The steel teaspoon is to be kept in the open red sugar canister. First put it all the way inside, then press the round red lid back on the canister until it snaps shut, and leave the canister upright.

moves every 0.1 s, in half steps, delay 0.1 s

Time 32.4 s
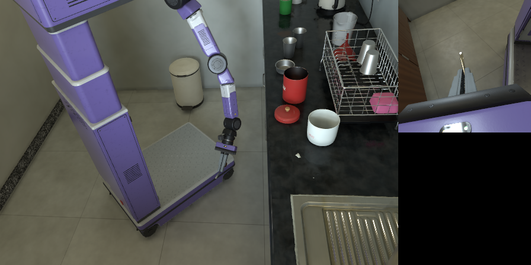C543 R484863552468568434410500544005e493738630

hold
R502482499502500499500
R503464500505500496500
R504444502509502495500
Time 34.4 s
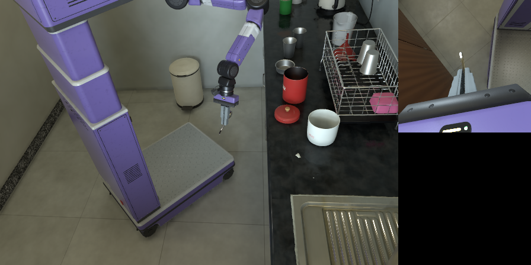C543 R496776556487595473417504555005e545667634

R530398509515504490500
R533398509517504492500
R534400511517504492500
R539402510515504490500
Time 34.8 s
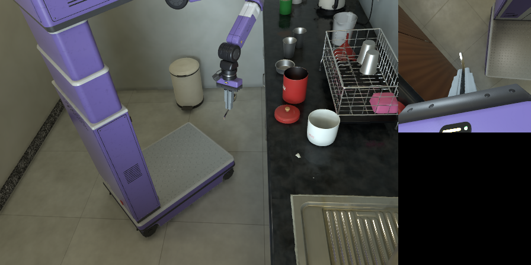C543 R504754559493599484419504558005e544644633

R543402512515504490500
R548404513514504492500e495458522
R552408514513504490500e504484530
R559412517515504490500e506492526
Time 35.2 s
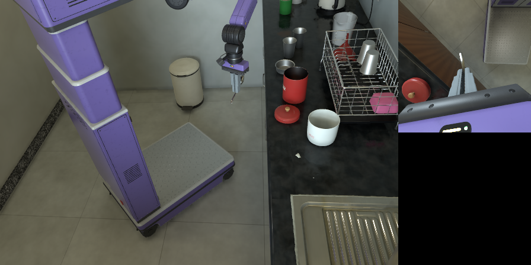C543 R514732562500600495421503561005e542630636

R565416517515504490500e505498519
R572422517514504489500e502494516
R579428519516504488500e502500509
R586438521517502489500e501498507
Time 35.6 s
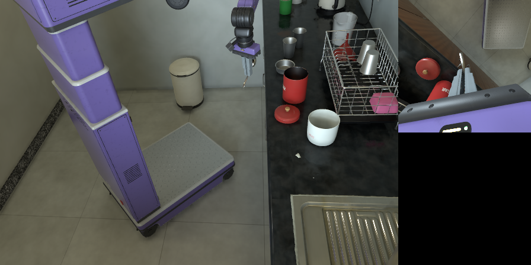C543 R529714566508600506423502564005e543628642

R593450521514502489500
R597460520513504490500
R600474520509504493500
R603490517506502495500
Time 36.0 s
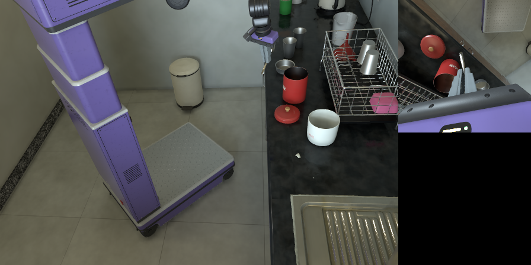C543 R550704570514598516425500566005e543626643

R602502516
R598514514
R594522512
R574522510
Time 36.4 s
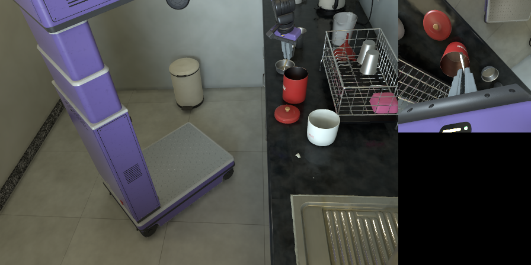C543 R573706573515597518425499566005e544630644

R549516507
R525510503
R508502501
hold
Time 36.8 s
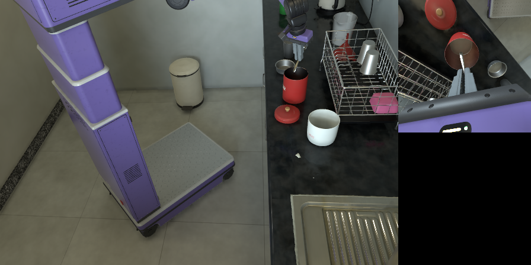C543 R583710575515597518425499566005e545635643

hold
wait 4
R496496501
hold
hold
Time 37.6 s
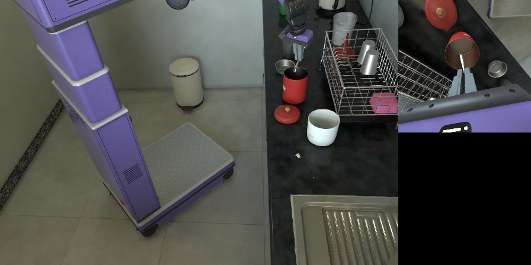C543 R583709575516597518425500567005e545635643

hold
R496510498
R492528493
R488554489
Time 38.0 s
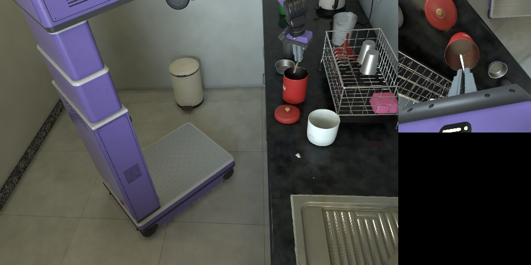C543 R582712574516597518425500566005e546635643

R487576487
R487588487499500498500
R488590492
R492582496
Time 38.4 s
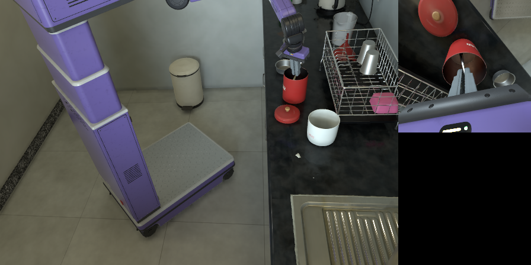C543 R580729571516597518425500566005e547644640

R496568498
R497548500
R498532501
R501516502
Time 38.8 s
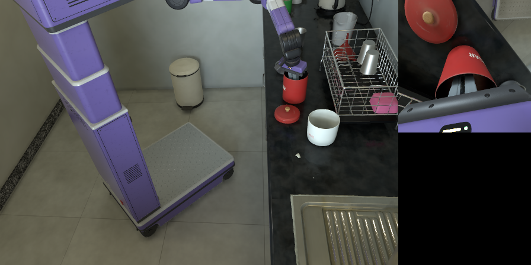C543 R579744571516597518425500566005e547653638

R500506500500500500515
hold
hold
hold
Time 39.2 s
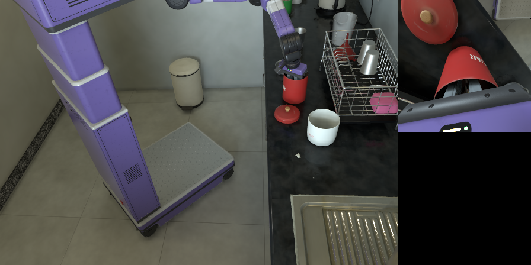C543 R580746571516597518425500566020e547655637

hold
hold
R497482500
R496462498
R493434495
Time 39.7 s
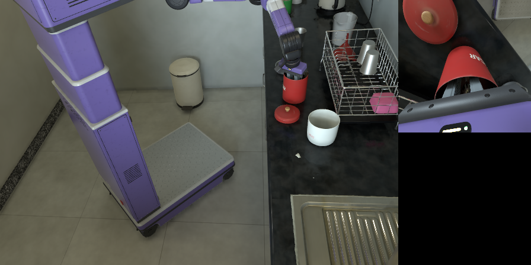C543 R579743571516597518425500566020e547654638

R492410493
R487398487
R483406475497502502500
R474450444493508508500
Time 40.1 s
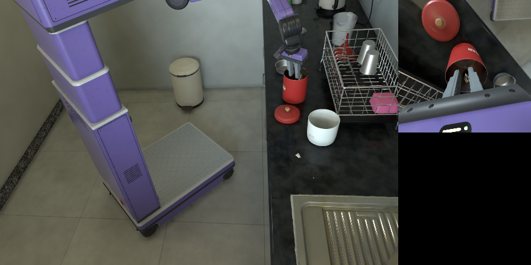C543 R577724568516597517425500567020e546644638

R464498416490512513532
R461536409488512514500
R466560419487512513500
R472574433487512510500
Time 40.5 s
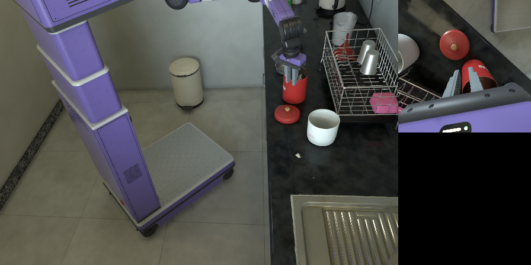C543 R570726550508599509431499573032e543646628

R479574448487512510500
R485558468491508507500
R493538488494506505500
R496516498
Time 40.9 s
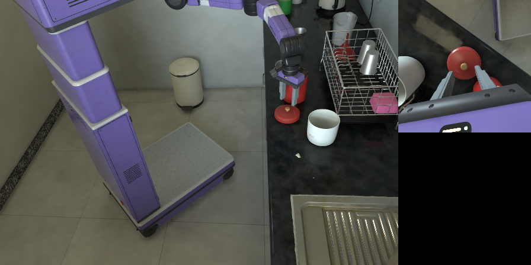C543 R566741541501600501437500578052e540658620

R498502501
hold
hold
hold
R498496501
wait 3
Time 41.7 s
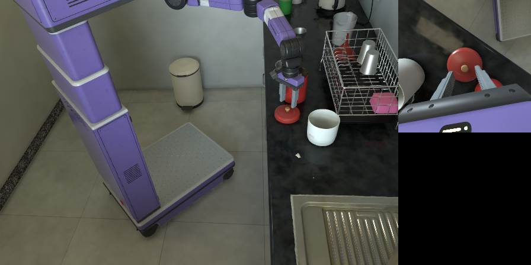C543 R566742540500600500438500578052e540660620

R498508501
R498522501
R497532502
R497536502
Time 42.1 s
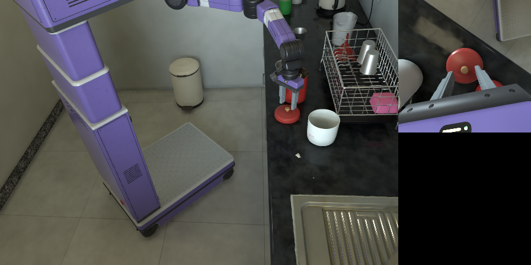C543 R566746540500600500438500578052e540661620

R498532501
R498522501
R498508501
R498500501498500501500
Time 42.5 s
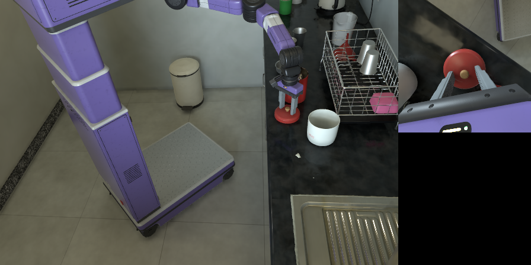C543 R566753541500600500438500578052e539666619

hold
R498496501500500500460
R497496500500500500460
R498498501500500500460
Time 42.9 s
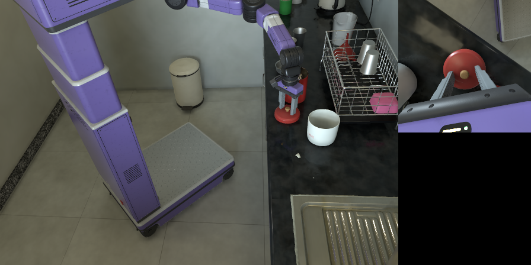C543 R566753540500600500438500578052e539666620

R498498501500500500460
R498496501500500500475
hold
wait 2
R498484501
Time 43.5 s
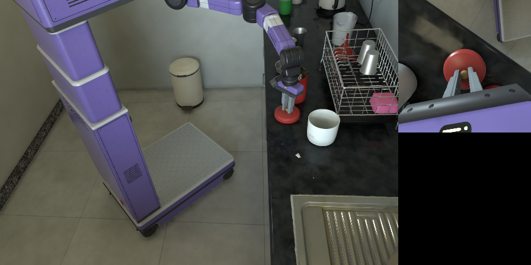C543 R566753540499600500438500578019e539666619

R498466501
R498440501
R498416501
R498402501
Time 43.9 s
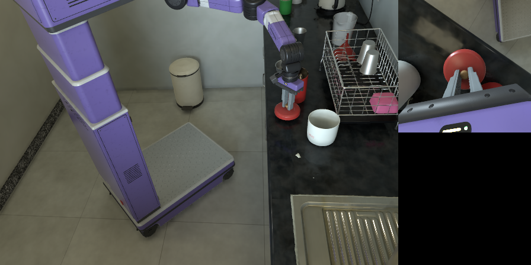C543 R566746540500600500438500578019e540662620

R498398501
R498396501
R501400507
R513422536
